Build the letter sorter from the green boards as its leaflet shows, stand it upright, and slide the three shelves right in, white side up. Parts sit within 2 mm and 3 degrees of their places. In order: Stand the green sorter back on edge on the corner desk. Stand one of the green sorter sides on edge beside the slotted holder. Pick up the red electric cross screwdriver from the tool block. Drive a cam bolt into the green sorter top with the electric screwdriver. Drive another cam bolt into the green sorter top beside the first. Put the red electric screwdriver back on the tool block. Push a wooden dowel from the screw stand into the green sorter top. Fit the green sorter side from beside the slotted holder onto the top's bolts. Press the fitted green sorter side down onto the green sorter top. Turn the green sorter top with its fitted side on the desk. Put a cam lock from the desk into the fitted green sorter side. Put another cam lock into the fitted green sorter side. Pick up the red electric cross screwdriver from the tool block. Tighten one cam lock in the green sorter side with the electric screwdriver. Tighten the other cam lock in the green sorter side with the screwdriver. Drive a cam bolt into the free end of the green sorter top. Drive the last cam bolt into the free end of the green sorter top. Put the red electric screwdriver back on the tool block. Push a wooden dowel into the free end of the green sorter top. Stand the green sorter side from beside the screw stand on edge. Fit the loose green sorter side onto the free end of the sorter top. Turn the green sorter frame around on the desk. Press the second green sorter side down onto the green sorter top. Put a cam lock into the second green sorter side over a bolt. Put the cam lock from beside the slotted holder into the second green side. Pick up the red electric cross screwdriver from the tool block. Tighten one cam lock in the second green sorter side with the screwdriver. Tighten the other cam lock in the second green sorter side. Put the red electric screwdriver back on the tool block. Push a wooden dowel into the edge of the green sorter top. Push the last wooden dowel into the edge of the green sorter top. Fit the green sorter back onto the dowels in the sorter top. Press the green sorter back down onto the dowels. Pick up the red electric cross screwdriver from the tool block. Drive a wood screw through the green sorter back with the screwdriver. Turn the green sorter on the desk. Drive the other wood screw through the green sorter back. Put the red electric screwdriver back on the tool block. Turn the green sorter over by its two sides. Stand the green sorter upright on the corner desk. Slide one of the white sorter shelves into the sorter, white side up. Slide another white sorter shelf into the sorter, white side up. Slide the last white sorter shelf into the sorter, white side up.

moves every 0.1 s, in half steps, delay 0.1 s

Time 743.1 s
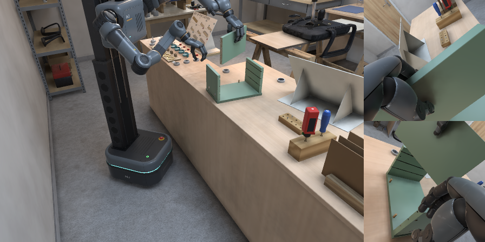C532 R516654666513599495593486465030t517524623i526570624m506570624r485571621e436636606 L565629658500600500435500576009t517466623i525440624m506441624r486441621e502565753

R505504521 L477496456498516500500e506498474
R500502510 L487498483e503502489
L497496497500502500500
hold
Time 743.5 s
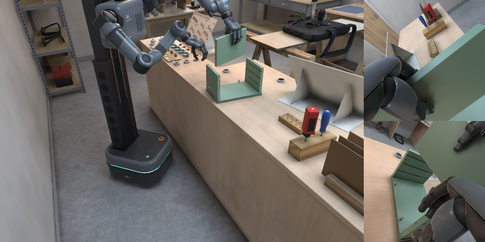C532 R517655669513599495593486465030t517524623i526570624m506570624r485571621e437636608 L562629653500600500441500581009t517466623i525440624m506441624r486441621e503566749

hold
R498500500 Lt507457475i498529485m500514493
L498496500
hold
R499500502 L496496501
hold
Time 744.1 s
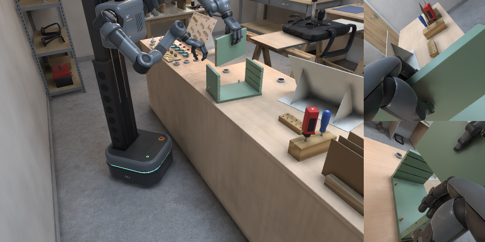C532 R517655669513599495593486465030t517524623i526570624m506570624r485571621e437636608 L562629653500600500441500581009t517466623i525440624m506441624r486442621e503565749

hold
hold
L500502506494506500500
L500510510490510500500
